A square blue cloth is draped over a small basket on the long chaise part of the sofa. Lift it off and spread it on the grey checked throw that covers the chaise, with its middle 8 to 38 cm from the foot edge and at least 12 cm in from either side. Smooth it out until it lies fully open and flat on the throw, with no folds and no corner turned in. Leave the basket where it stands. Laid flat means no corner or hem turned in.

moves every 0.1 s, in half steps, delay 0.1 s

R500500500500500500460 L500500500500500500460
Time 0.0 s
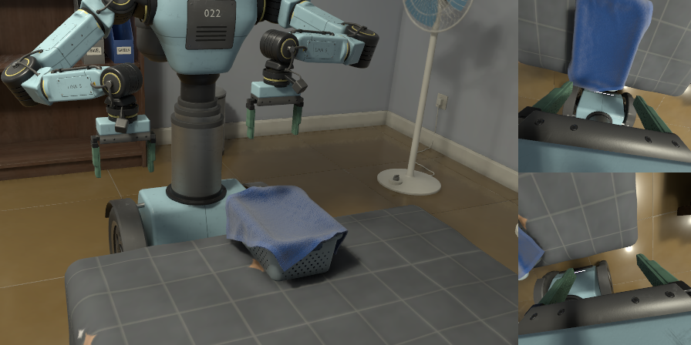C522 R428627557500600501409500458110e362584592 L512607585500600499409500459110e566559637

R507508503495498495460 L509510508493490505500
R518518512488494488460 L521526518481472513500
R529526520481490482460 L535538529470456519500
R538532524476488477460 L544546535463448522500
R546538527471486472462 L552552538457446522500
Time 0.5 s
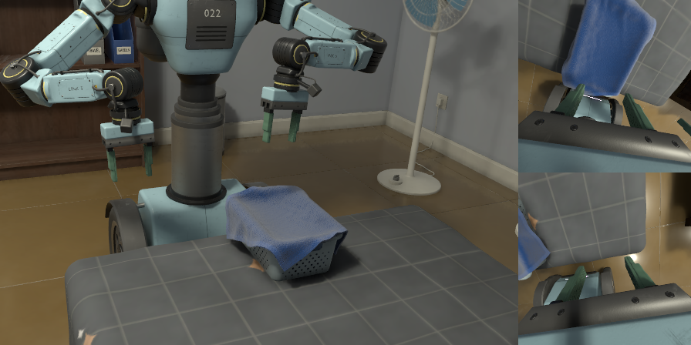C522 R432631560510599491412505453070e359585595 L517613589492598482421483441070e574564647

R551542530467484469500 L559556542453446524500
R556544537465484469500 L563558545448454525500
R562546540463484469500 L563560545444462526500
R560546540465486471500 L553554543447476522500
R554542537470488476500 L537548540455490520500
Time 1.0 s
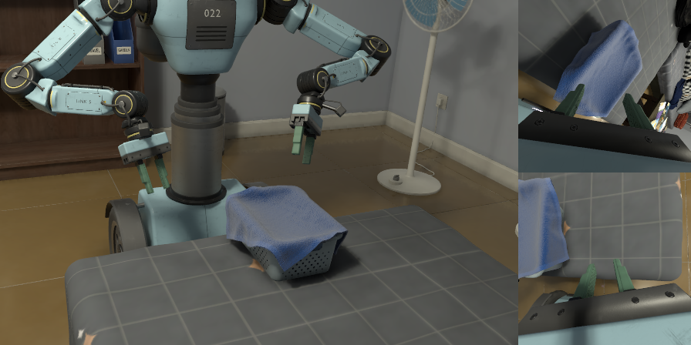C522 R447643569540585465422511439032e353592609 L533629601487576437460438433070e586574689

R549538532472490478500 L528544534460496519500
R543534529475492481500 L520540532464502518500
R536530527480494486500 L510534530472508517500
R532526522482494488500 L505530525477512516500
R532526522482494488500 L502530523479512514500
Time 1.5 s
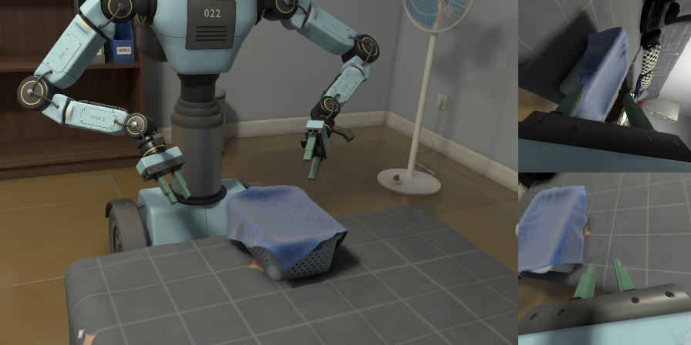C522 R459652578556567452429509430032e356603624 L539639609476549417472414457070e582577714

R532528524482496488500 L503534529479514516500
R539534530476496485500 L505542540475520522500
R548538536473494483500 L507548550470524527500e425564531
R549538540473494483500 L505544550470526529500e447554498
R542536536474496485500 L502536545474528528500
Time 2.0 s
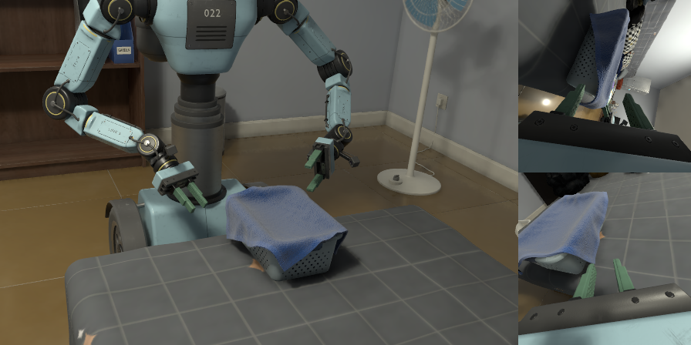C522 R470660586567547443434503425032e366612643 L540650620453523414485403482070e565593728

R525526527483498491500 L498522530484520519500
L498508512
hold
R500500498 L500500500
L500500500
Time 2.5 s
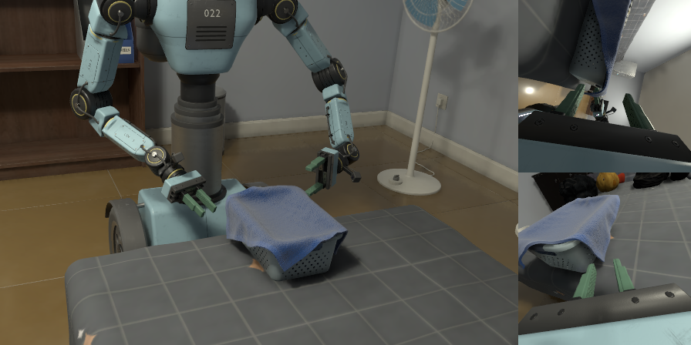C522 R475665590570537439435500424032e379616662 L540654625442509419495400493070e560599724

R511510498496502497500 L483502491
R521522496493504493500 L463506479
R527530497492506490500 L452506473
R525530497492506490500 L451504470
R523524496493504493500 L447502470
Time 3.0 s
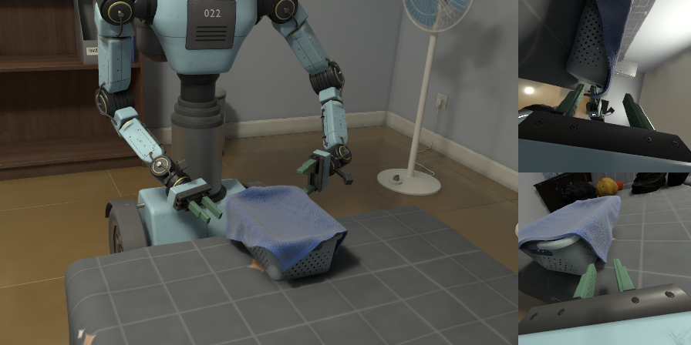C522 R479669589570530435432500426032e394617671 L533655620442509419495400493070e558601722

R520518492495502495500 L442500471
R519514487498502498500 L448500474
R517510483 L457500480
R516508479 L471496494500494500500
R517508477 L486492510500484500500
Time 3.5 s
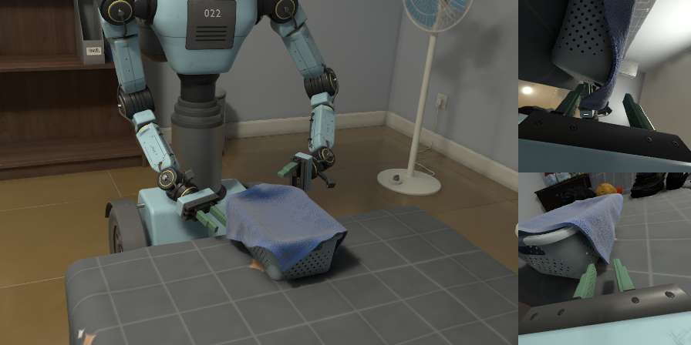C522 R485673586570526433431500428032e409617673 L519655614443509419495400493070e554606719

R517506477 L492488521500472500500e446504559
R514504478 L494482523500462500500
R509504483 L496480522500454500500
R506504489 L503482517500450500500
R503500493 L506484513500452500500
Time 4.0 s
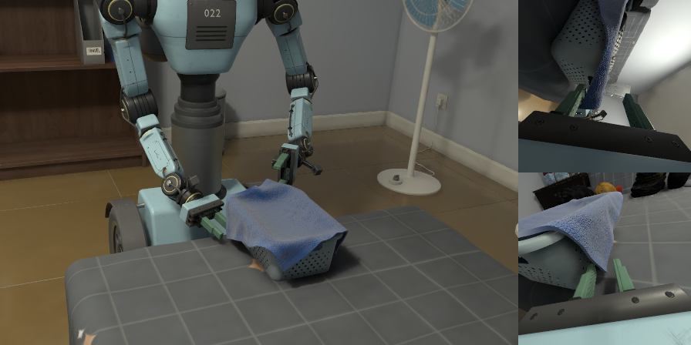C522 R488675581570526433431500428032e413618667 L518651619471509405498400491070e538607734

R500500498500500500468 L508486512500460500460
L505492507500476500460
L502498502498490500460
L500500500498498500460
L500500500500500500460
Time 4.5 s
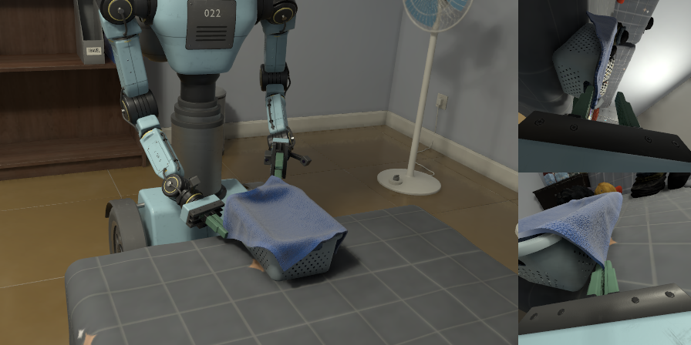C522 R489675580570526433431500428003e413618666 L519649621496509400500400491033e514607741

hold
hold
hold
hold
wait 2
R490474498485498515500 L512490490502498500500
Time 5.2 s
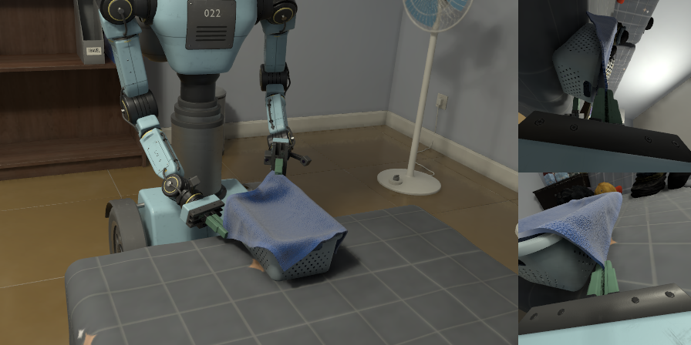C522 R489675580570526433431500428003e413618666 L519649621495509400500400491002e514607741

R480448496470494529500 L526478479504496499500
R475430493465492536500 L534468470504496499500
R476420489462492538500 L533460464506496501500
R478408488460492537500 L531452457
R481400484460492539500e372500402 L530446451504498499500
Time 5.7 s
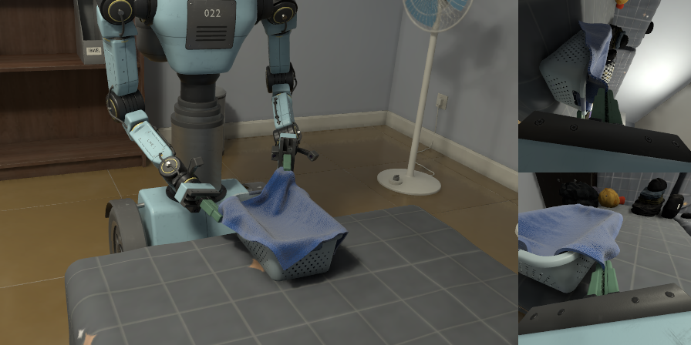C522 R484661579567527430439466428003e400618667 L525642615498512401500401488002e521608739

R485390473460492541500e388492371 L532434441504500499500
R492380458457492545500e426484364 L533418431504500501500
R502366437454492548500 L537404424504500501500
R507358422454492548500 L538394420504500499500e612488415
R507360418459496543500 L535394421504500499500e607480408
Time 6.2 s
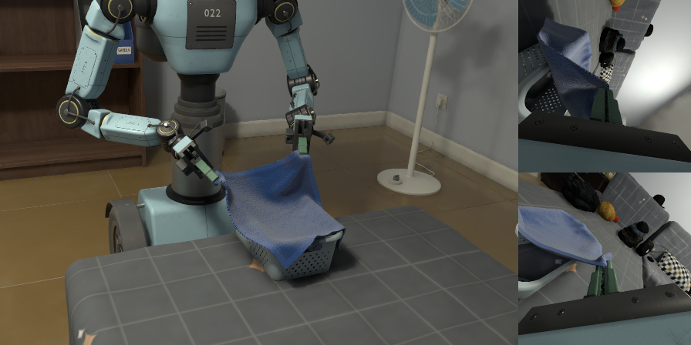C522 R481630570562524425467421448003e376616635 L534622598499515401500401485002e542609727

R503366421464500538500 L532398429e591474409
R494374434471502533500 L522404439
R488382445477506526500 L509406445
R483390450479508523500 L496410446
R477398451482510521500 L484418446
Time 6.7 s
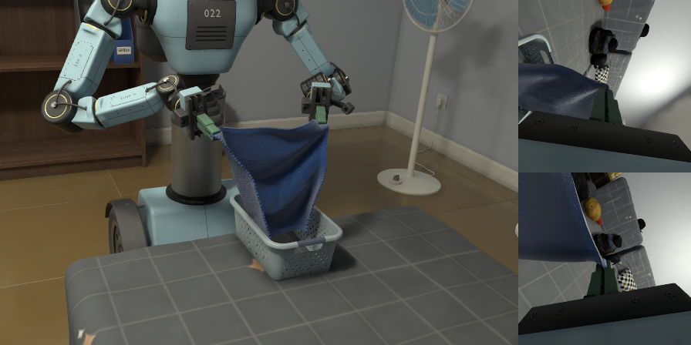C522 R480596550555520419497403474003e379606605 L541595580499517401500401483002e563603703

R471422452487514516500 L474436446500502500500e508490414
R465448451490516508500 L468456445
R450474444495520503500 L456480441502502500500
R432494438500524502500 L441496434
R411502430500528500500 L423504424e438518411
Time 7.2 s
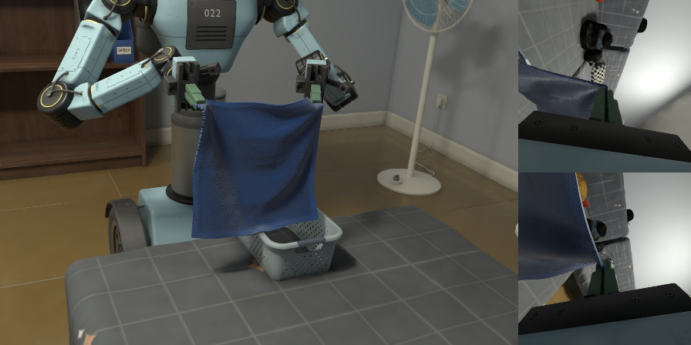C522 R471578536541517410507401484003e381598594 L533580564498518402499402482002e562603680

R398504424502530500500 L407508419502502500500
R395506423502528500500e451472499 L401510420
R400508428502526500500 L403510422502502500500
R412510436502520500500 L415512431504502499500
R430512448504514501500 L434514443e445488447
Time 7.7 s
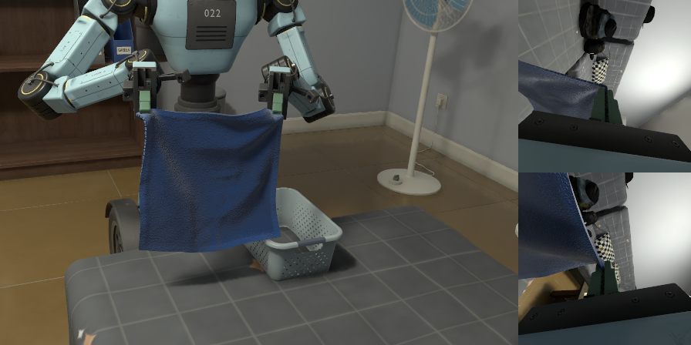C522 R445579517517519403503402481003e369593594 L509582543496519402500402481002e542606657

R449514460 L455520457504500501500e462488464
R463520469504502501500 L468524465504500501500e470492476
R474528475504500501500 L475532471504500501500
R480536478504500501500 L480538476506500499500
R485542481504500501500 L485542481506500499500
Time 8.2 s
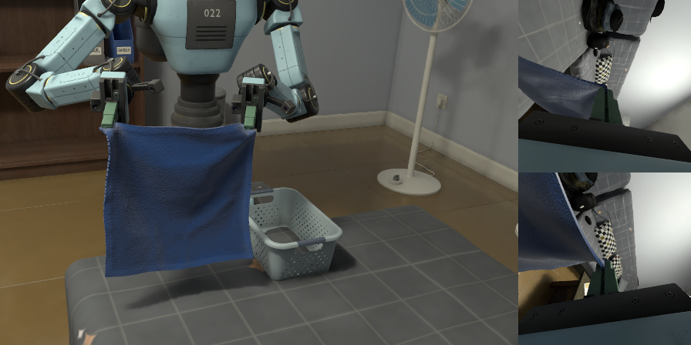C522 R432584506511523403502403478003e363589595 L497588531496522403499403478002e530603647

R490542486506500501500 L490542486504500501500
R495528493 L495528493504500501500
L500510498
hold
hold
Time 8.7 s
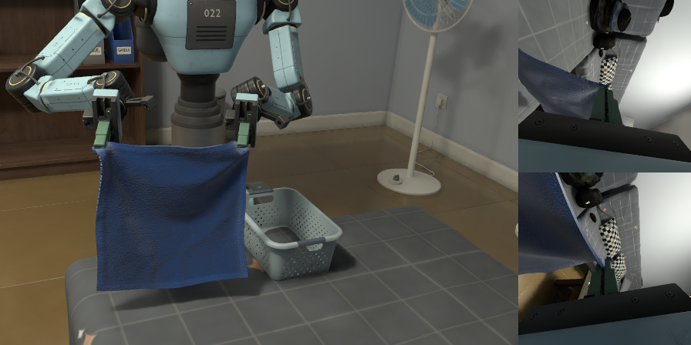C522 R429592503511526404503403474003e362590597 L494596528496526404499403474002e527603646

hold
hold
hold
hold
hold
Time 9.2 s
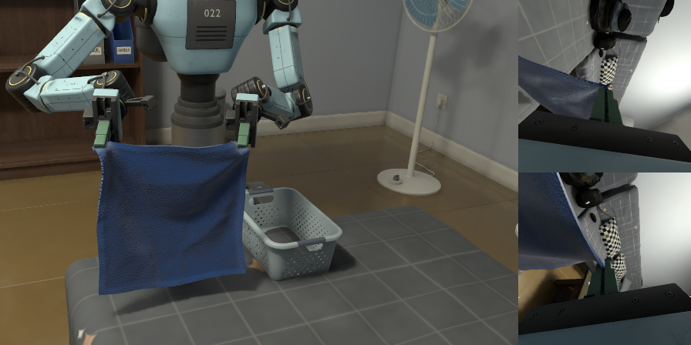C522 R429592503511526404503403474003e362590597 L494596528496526404499403474002e527603646

hold
hold
R500502500
hold
hold
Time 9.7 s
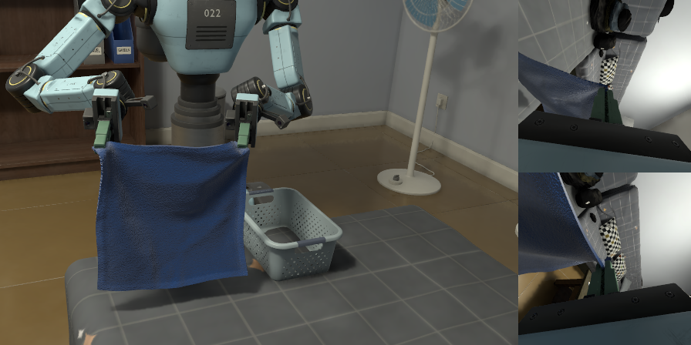C522 R429592503511526404503403474003e362590597 L494596528496526404499403474002e527603646

hold
hold
hold
hold
hold
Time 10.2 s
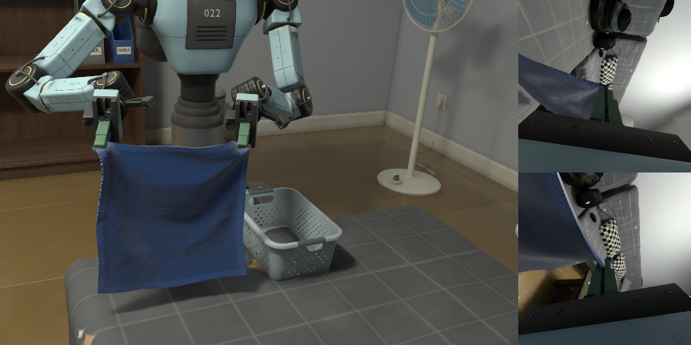C522 R429592503511526404503403474003e362590597 L494596528496526404499403474002e527604646

hold
hold
hold
hold
hold
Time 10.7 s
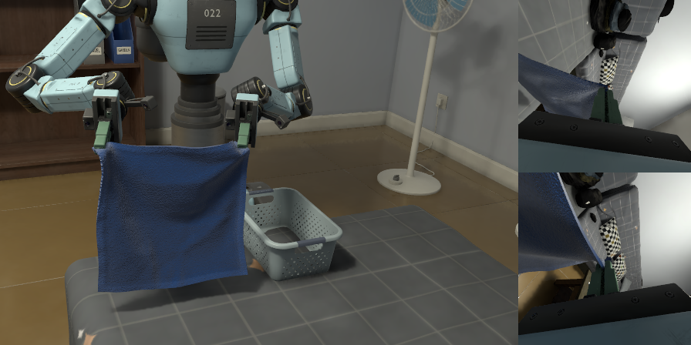C522 R429592503511526404503403474003e362590597 L494596528496526404499403474002e527603646

hold
hold
Le513496496
Le524488492
Le530484490
R503502494 L503502494e525482488
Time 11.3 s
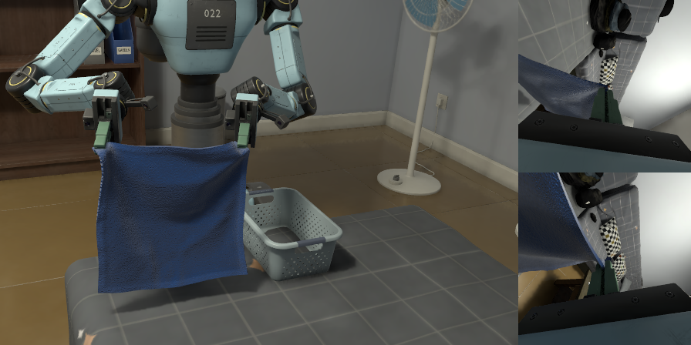C522 R430592503511526404503403474003e362590597 L494596528496526404499403474002e529602645

R507510483 L510506481e513484486
R517518465 L517512465e502482480
R525526444 L525518444e495474471
R532530429 L532522431e489464461
R533534425 L535526425e484458456
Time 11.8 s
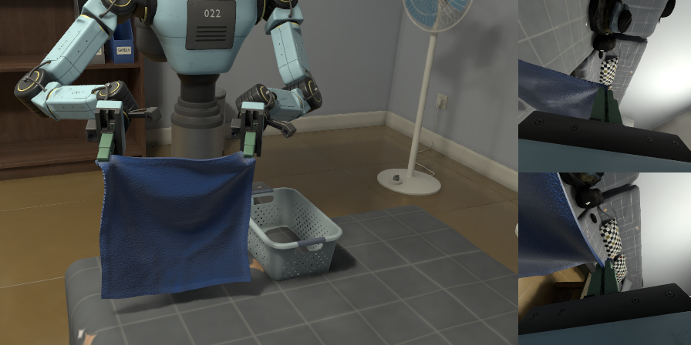C522 R434597493511526404503403474003e368592594 L499599519496526404499403474002e531597640

R529538434 L531528435e479460459
R522540451 L523532452e477470469
R513544472 L513538472e473484481
R505556487 L506554489e471498494
R497562504502500500500 L497562504e471512505
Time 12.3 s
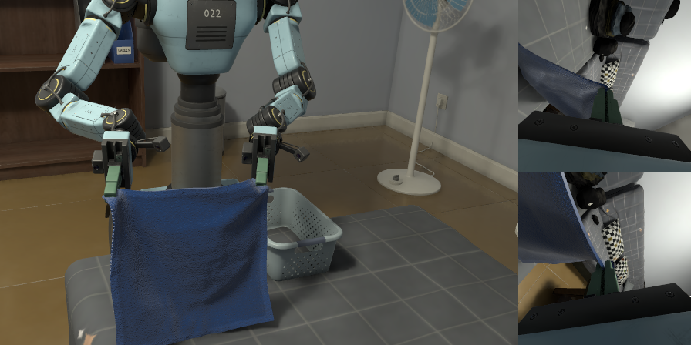C522 R440608480511526404503403475003e383594588 L505608505496526404499403474002e526589631

R492556519504500501500 L492558521504496499500e476528518
R483554537506500501500 L482556541508492500500e481544533
R472566562510498502500 L469566565514488501500e480558551
R462582582514498503500 L461582588518482499500e471568568
R454594601516498501500 L453594607522480500500
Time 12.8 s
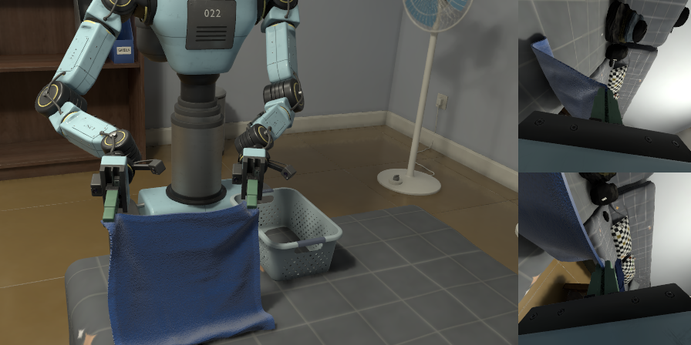C522 R435625490511531406504405469003e380599595 L500625516502534406501406466002e519598638

R450602611520498502500 L447602618524478503500
R447606616520498504500 L446606624526476505500e441552584
R447608616520498504500 L445606626528476505500e442540579
R447606616520498504500 L446604624526478505500e441528572
R451600609520498504500 L445600616524478504500e443518564
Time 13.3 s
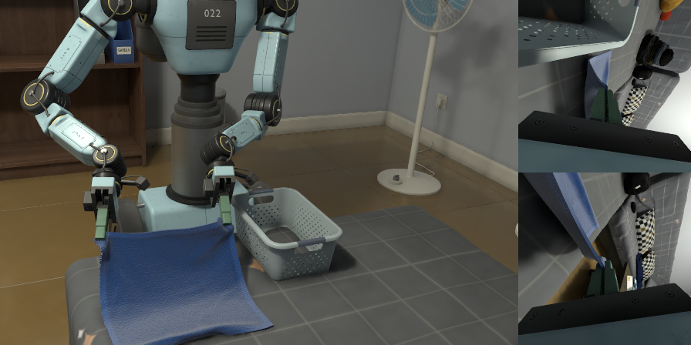C522 R422653521512548413507412453003e363603614 L486653549519554418513416447002e506613660

R455592597518496501500 L454592605521480506500
R462582584516498501500 L460580590519482508500
R468566569512498502500 L467566575517486505500
R475550554510498502500 L473550558513490505500e483500517
R481534537508500501500 L482534541509492504500e501502506
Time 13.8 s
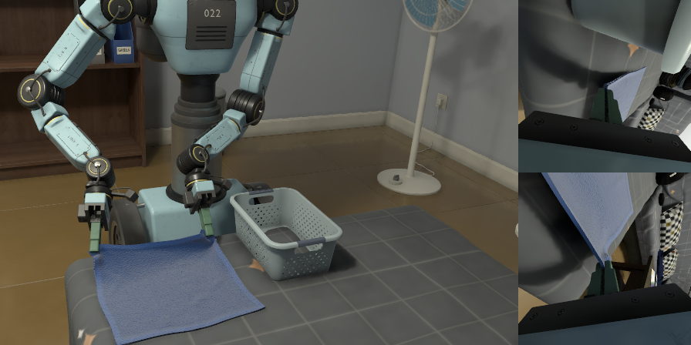C522 R411674545513559420510419442003e355603629 L475674573528568433526427437002e493616674

R490520522 L491522525e508502501
R496510509 L496510509e506502499
R500502502 L500502502
hold
hold
hold
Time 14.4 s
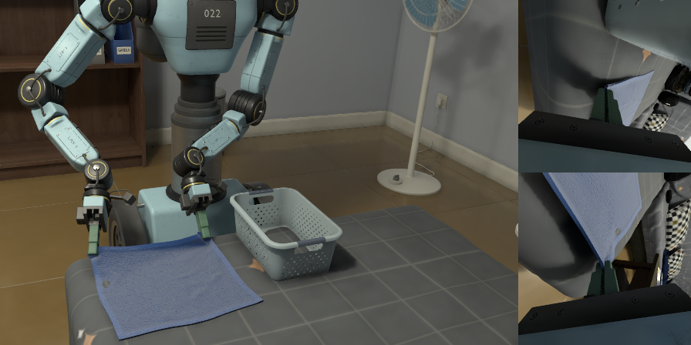C522 R409678549513561422510421440003e354603632 L473678578529571435529429436002e494617675

hold
R500500500500500500513 L500500500500498500513
hold
hold
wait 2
Le514500492
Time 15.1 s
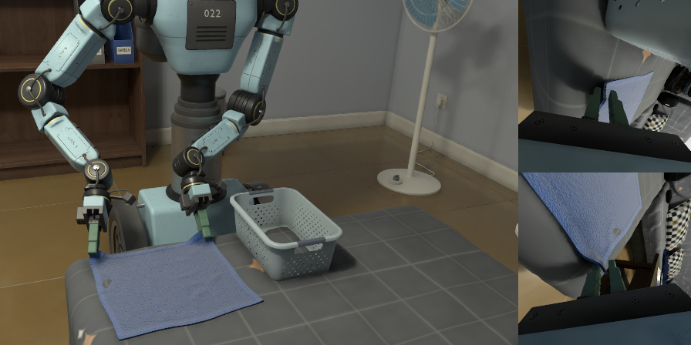C522 R409678549513561422510421440016e354603632 L473678578530571436529429436015e493617675

Le523500486
R500500502 L500500502e525502488
R497498516 L495500515e513504505
R494496531 L487496528e504506521
R494494544 L480494541e500508533
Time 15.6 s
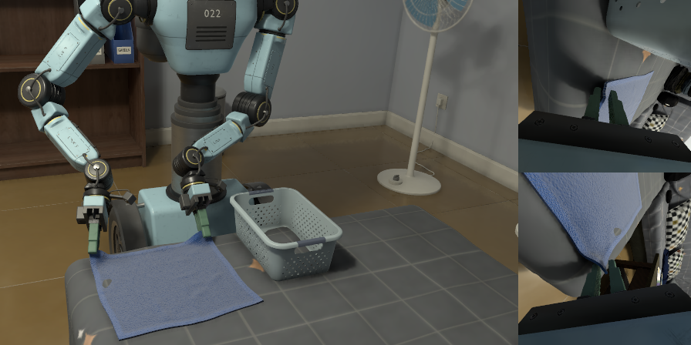C522 R409678550513561422510421440016e354603633 L473678579530571436529429436015e498617673

R493492546 L480492543e509508530
R494494531 L488494528e516504511
L496498509e522500490
R500500500500500500524 L500500500500500500524e524498482
R498490510 L496490511e512502502
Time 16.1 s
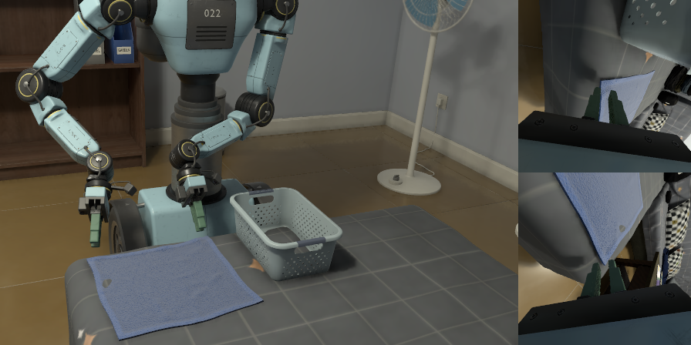C522 R407676559513561422510421439016e350601638 L469677587530570435529429436015e500619677

R497478526e479480504 L489476524
R496462534e468470506 L486462530e510506520
R496448534 L487448528e526504503
R496434530 L489434526e532502492
R497426526 L490426522e525500488
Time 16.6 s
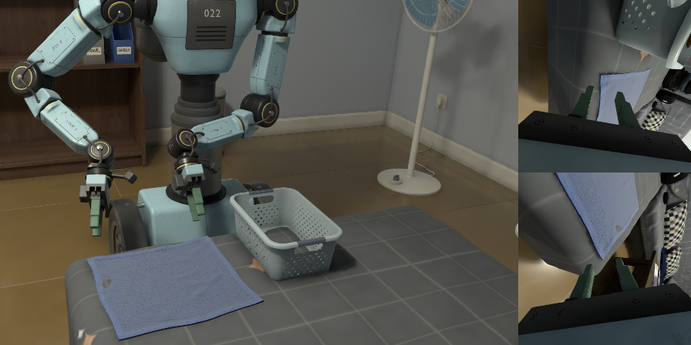C522 R406669565513561422510421439040e344595640 L466669593529571435529429436039e505620679

R499448516 L493448515e514498490
R499480506 L497480506
hold
hold
hold
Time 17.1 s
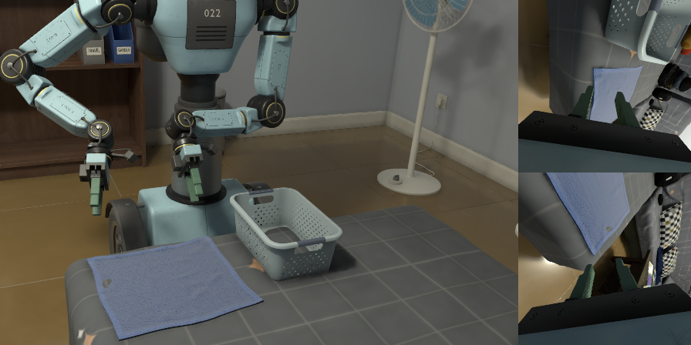C522 R406658569512561422510421439040e339589639 L465658596529571436529429436039e508619677

hold
hold
hold
hold
hold
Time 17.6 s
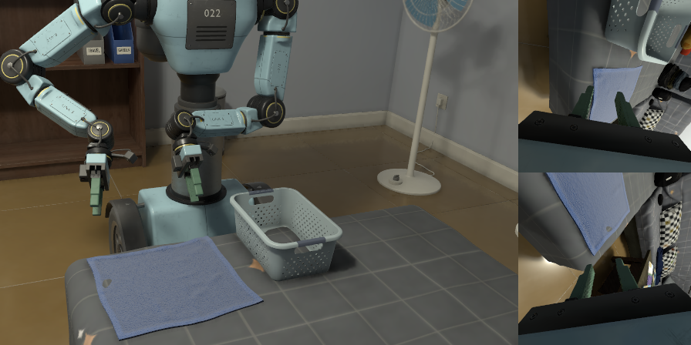C522 R406658569512561422510421439040e339589639 L465658596529571435529429436039e508619677

hold
hold
hold
hold
hold
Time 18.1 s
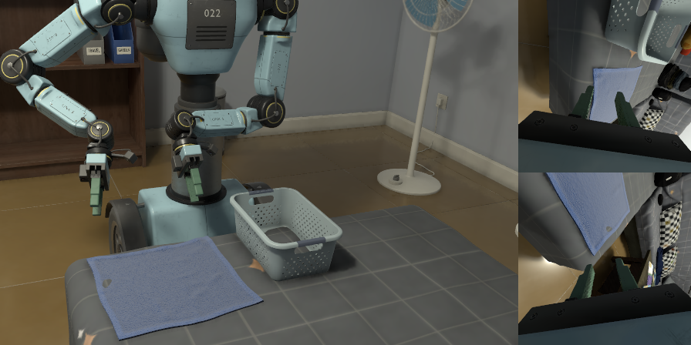C522 R406658569512561422510421439040e339589639 L465658596529571436529429436039e508619677

done
